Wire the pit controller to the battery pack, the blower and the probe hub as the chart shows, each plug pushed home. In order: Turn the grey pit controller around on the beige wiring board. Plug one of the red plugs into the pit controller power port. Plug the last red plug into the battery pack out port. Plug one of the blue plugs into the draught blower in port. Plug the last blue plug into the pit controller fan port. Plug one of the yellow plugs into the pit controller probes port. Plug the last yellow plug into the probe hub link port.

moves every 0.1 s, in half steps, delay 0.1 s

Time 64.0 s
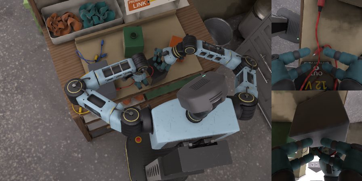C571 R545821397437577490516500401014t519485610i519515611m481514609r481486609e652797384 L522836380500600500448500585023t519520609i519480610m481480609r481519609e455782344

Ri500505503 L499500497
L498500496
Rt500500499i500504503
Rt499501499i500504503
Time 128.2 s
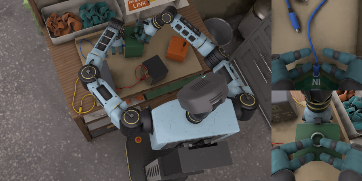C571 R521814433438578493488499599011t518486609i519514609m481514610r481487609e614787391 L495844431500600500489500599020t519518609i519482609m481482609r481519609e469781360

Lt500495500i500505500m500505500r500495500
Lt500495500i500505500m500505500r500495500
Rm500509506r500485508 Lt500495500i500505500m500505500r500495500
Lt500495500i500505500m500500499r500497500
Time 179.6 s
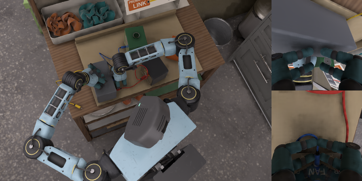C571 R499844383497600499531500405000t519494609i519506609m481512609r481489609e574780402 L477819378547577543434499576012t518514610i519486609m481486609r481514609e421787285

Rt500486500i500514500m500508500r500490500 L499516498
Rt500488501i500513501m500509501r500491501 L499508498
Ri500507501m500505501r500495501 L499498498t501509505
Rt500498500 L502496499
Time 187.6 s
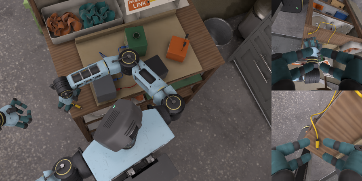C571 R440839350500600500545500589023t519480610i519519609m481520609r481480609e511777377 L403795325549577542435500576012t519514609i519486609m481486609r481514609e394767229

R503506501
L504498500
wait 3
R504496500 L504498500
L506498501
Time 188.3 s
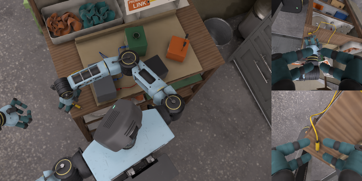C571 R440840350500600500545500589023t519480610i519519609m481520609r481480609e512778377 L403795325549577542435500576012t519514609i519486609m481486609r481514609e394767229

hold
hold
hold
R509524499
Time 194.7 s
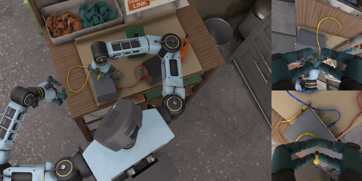C571 R480815382500600500591500458000t519494608i519506608m481511608r481489608e554768393 L437800354549577541435500576012t519514609i519486609m481486609r481514609e388777259

R572500557500578500500 L609514586
R571498555502578499500 L609514586
R568500554502576499500 L608516584
R560512548501566497500 L605514583
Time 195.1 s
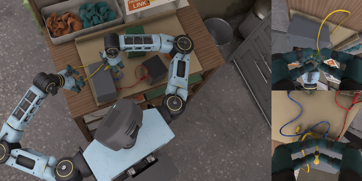C571 R492815392500600500562500421000t519494608i519506608m481511608r481489608e567768392 L456803370549577541435501576012t519514609i519486609m481486609r481514609e391781280

R549526538499554498500 L596514577
R530542522500534500500 L577510561
R514546508 L554506542
R504534500 L529504520
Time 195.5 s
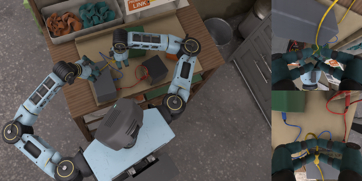C571 R500820399500600500535500407000t519494608i519506608m481511608r481489608e576770390 L472805383549577541435501576012t519514609i519486609m481486609r481514609e400781298

R500516496
hold
hold
hold
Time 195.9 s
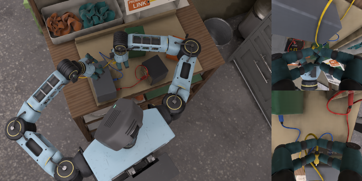C571 R500823399500600500535500406000t519494608i519506608m481511608r481489608e576771390 L474806384549577542435500576012t519514609i519486609m481486609r481514609e403781302

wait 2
R498500497 L498498497
L495498496
hold
R498498497 L498500497
hold
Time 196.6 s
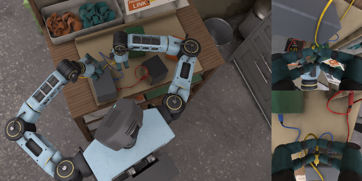C571 R500823399500600500535500406000t519494608i519506608m481511608r481489608e576771390 L473805384549577542435500576012t519514609i519486609m481486609r481514609e402781301

hold
hold
R500518496 L504512488
R498538497499502503500 L510526478
R498552497 L513538471
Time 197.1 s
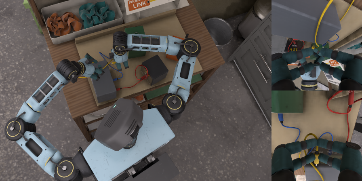C571 R500825399500600500535500406000t519494608i519506608m481510608r481490608e576772390 L474807384549577542435500576012t519514609i519486609m481486609r481514609e402782300

R498554497499502503500 L513540471
R498554497499502503500 L509536480
R498550497t500505497i500492494m500493495r500508495 L504532488
R499544498t500503498i500495496m500496497r500505497 L503528493
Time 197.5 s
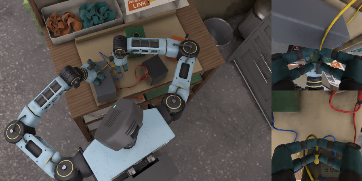C571 R499833398499600499534500406000t519494608i519506608m481510608r481490608e576775389 L476813380549577542435500576012t519514609i519486609m481486609r481514609e401785298

R501540497t500502499i500497498m500498498r500502498 L501526494
R501536497r500503498e496506500 L500522496
R501534497m500497498 L500520496
R501522497t500503498i500495497m500496498r500504498 L501514497
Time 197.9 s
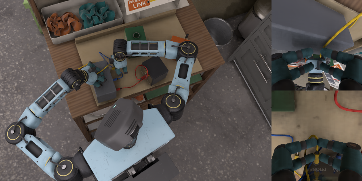C571 R499841398498600499534500406000t519494609i519507609m481512608r481489608e576777389 L476818379549577542435500576012t519514609i519486609m481486609r481514609e401787297

R501512497m500495497
Rm500496498
Ri500496497r500503498 Lt500500501
hold
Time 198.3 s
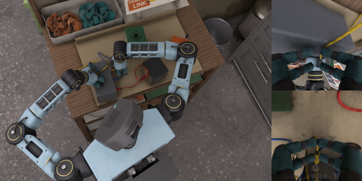C571 R499844398498600499534500406000t519494609i519507609m481512608r481489608e576777389 L476819379548577542435499576012t519514608i519486609m481486609r481514609e402788297

Rr500503499
R500496500499498503500 L501506497
R497494502499496503500i500496498 L501510497
R495492503499496503500 L501514497t500500502
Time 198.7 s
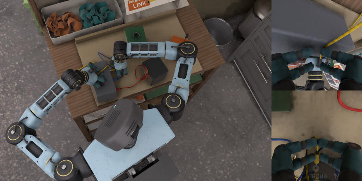C571 R499843398497600499534500406000t519494609i519507609m481512609r481489608e576777389 L476819379548577542435499576012t519514608i519486609m481486609r481514609e402788297

R493494500 L500518496
R492496498r500503498 L500520496
R491498496 L500524496t500501503
R488500496 L500526496
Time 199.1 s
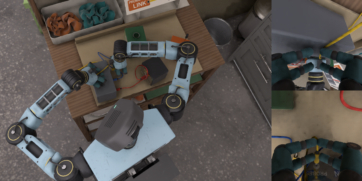C571 R498843399496600499535500406000t519494609i519507609m481512609r481489609e575777389 L476819380548577543435499576011t519513608i519486608m481486609r481514609e402788297

R487500494 Li500500501
R485500495 Li500500502
R485498495 Lt500502504
R488498496
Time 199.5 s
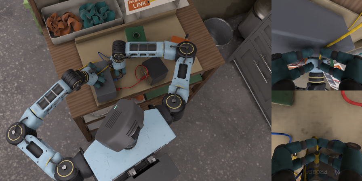C571 R497843398496600499535500406000t519494609i519507609m481512608r481489608e574778390 L476819380547577542435498576011t519513608i519486608m481486609r481514609e402788298

Rt500503498
Li500500502
Lt499502505i500500503
hold
hold
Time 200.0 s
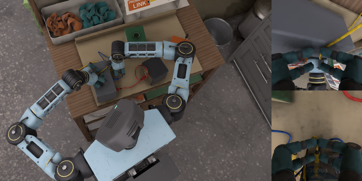C571 R496843398496600499535500406000t519494609i519507609m481511608r481489608e573778390 L476819379547577542435498576011t519513609i519487609m481486609r481514609e402788298

Rt500501499i500497498m500498499r500502499
R499500498t500497499i500502499m500500499r500499499 Lt500502504
R502500499t500492500i500507500m500503500r500496500 Li500499503
Rt500492500i500508500m500504500r500495500 Lt500502504
Rt500493500i500508501m500504501r500496501
R497502499t500497501i500504501
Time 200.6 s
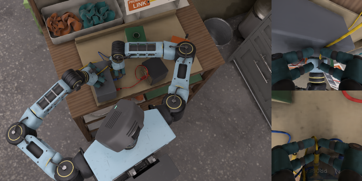C571 R496843398496600499535500406009t519487609i519512609m481514608r481486608e573778390 L476819379547577542435498576011t518514609i519487609m481486609r481514609e402788298

R498506501t500499500i500502500
R498508501
R500506500 Lt500503504i500498503
hold
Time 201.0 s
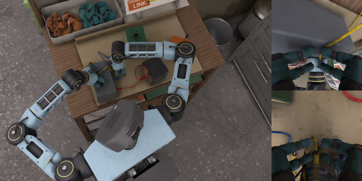C571 R496844398496600499535500407016t519484609i519516609m481516609r481484609e573778390 L476819379547577542435498576011t519514609i519487609m481486609r481514609e402788298

hold
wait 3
R497502502
hold
hold
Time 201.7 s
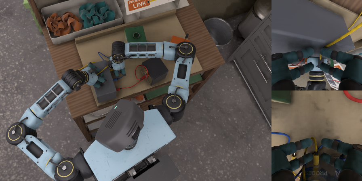C571 R496844398496600499535500406016t519484609i519516609m481516609r481484609e573778390 L476819379547577542435498576011t519514609i519487609m481486609r481514609e402788298

Li500497503
Li500497504
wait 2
Rt500505500i500495500m500495500r500505500
Li500496504
Rt500505500i500495500m500495500r500505500
Rt500505500i500495500m500499500r500499500
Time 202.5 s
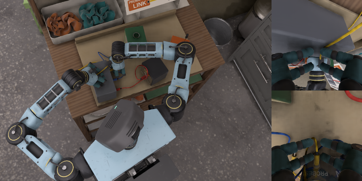C571 R496844398496600499535500406010t519487609i519513609m481513609r481487609e573778390 L476819379547577542435498576011t519514609i519487609m481486609r481514609e402788298

Rt500505500i500495500m500500499r500499500
Rt500505500i500495500m500500499 L501526497
Rt500505500i500495500
Rt500505500i500495500
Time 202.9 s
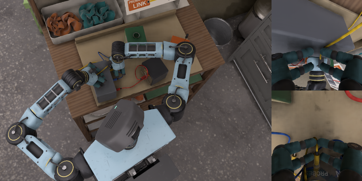C571 R496844398496600499535500406000t519493610i519508610m481513610r481487609e573778390 L476819379547577542435498576011t519514609i519487609m481486609r481514609e402788298

R498500501t500502499i500494499
Rt500506495i500492493m500492495r500508495
Rt500510490i500485486m500485489r500515489 Li500495504
Rt500514487i500481481m500481484r500519484
Ri500482482
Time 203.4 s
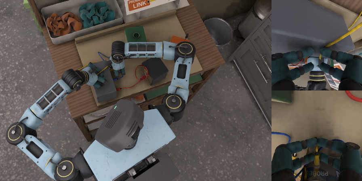C571 R496844398496600499535500406000t519494610i519506610m481512609r481489608e573778390 L476819379547577542435498576011t519514609i519487609m481486609r481514609e402788298

Lt500504504
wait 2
R497500499 Li500495505
R494500499
R491500496
R488500496
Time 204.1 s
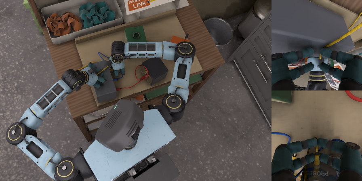C571 R496844398496600499535500406000t519495609i519506609m481511608r481489608e573778390 L476819379547577542435498576011t519514609i519487609m481486609r481514609e402788298

R484500493 Li500494505
R482500494r500517486
R480500494
R479500492
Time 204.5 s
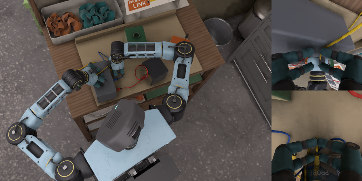C571 R495844398496600499535500406000t519495609i519506609m481511608r481490608e572779390 L476819379547578542435498576011t519514609i519487609m481486609r481514609e402788298

R480500494500498500500
Li500493506
Lt500503505
hold
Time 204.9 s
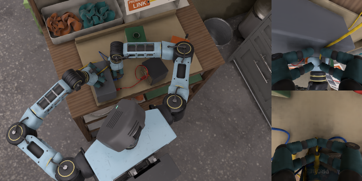C571 R494844397495600499536500407000t519495609i519506609m481511608r481490608e571779390 L476819379547578542435498576011t519514609i519487608m481486609r481514609e402788297

hold
R491500496t500510491i500485486m500486488r500514489
R497500499t500509493i500487489m500488491r500511492
R503500501t500508494i500489491m500490493r500509493 Li500492506
R506500501t500507495i500490492m500491494r500508494 Lt500504505
R505500501t500506495i500491493m500492494r500507495
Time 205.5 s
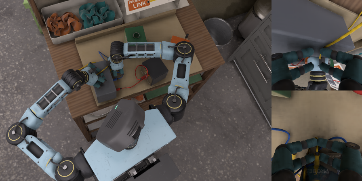C571 R494844397495600499536500407000t519495609i519506609m481511609r481489608e571779390 L476819379547577542435498576011t519514609i519486609m481486609r481514609e402788297

Rt500506496i500492494m500492495r500507496
Rt500505496m500493495
Ri500493494m500493496r500506496
Ri500493495
Rt500505497m500494496r500506496
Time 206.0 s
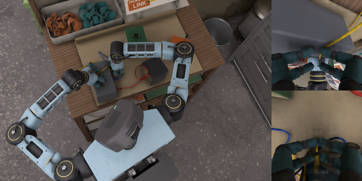C571 R495844397496600499536500407000t519495609i519507610m481512609r481489609e572779390 L476819379547577542435498576011t518514609i519486609m481486609r481514609e402788298

R500502500t500500498i500498497m500497497r500502498
R499502498t500491500i500507499m500504499r500496500
Rt500487499i500513499m500509500r500491500 L501520497t500505504
Rt500486500i500514500m500509500r500491500 L499512498i500492506
R498500501r500491500 L499506498
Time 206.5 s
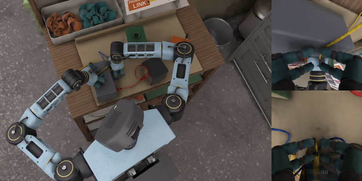C571 R495844397496600499536500407017t519483609i519516609m481518609r481482608e572779390 L476819379547577542435499576011t519513609i519486609m481486609r481514609e402787298

Ri500505500 L499500498
Rt500499500r500495501 L502500499
hold
Li500496502
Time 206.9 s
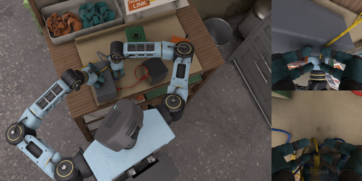C571 R494844398496600499536500407026t519479609i519521609m481521609r481477608e572779390 L476818379548577542435500576015t519514611i519483612m481486609r481514609e402787298

Rr500499501 Lt500504502i500497501
L500504500t500504501i500498500
Rr500500501 Li500499500
Lt499504501i500500499
R501502497r500501501 Lt499503501i500501499
R501502497 Li500502499
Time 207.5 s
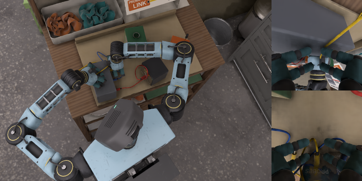C571 R495844398496600499536500407026t519479609i519521609m481521609r481477609e572779390 L476818379548577542435500576017t519515610i519482612m481486609r481514609e401788297

R501502497r500501501
Lt500501500i500503498
hold
Rr500500501 Lt501501500i500502498
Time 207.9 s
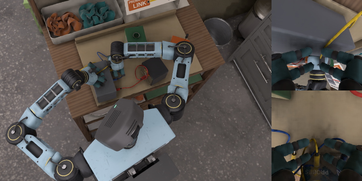C571 R495844398496600499536500407026t519479609i519521609m481521609r481479609e572779390 L476818379548577542435500576016t517516610i519484611m481486609r481514609e402788297

hold
Lt501501501
hold
Lt500501501
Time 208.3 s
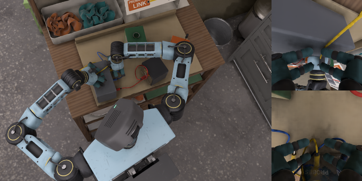C571 R495844398496600499536500407026t519479609i519521609m481521609r481479610e572779390 L476819379549577542435500576013t518515609i519485609m481486609r481514609e402788297

Lt500501501
R499498498r500499500 L499498498t500500501
R503482501 L498476497e498486504
R507462500 L498448497e495472508
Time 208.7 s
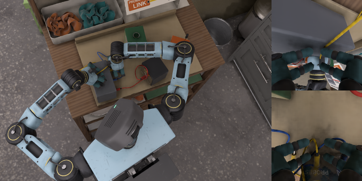C571 R495844398496600499536500407026t519479609i519521609m481521609r481479610e572779390 L476818379548577542435500576013t518514609i519486609m481486609r481514609e402788297

R510438501 L499418498e496460512
R509422499r500500499 L500400496t500499499e498454515
R506408499 L489396486498500501500
R503404498 L472402473496500505500
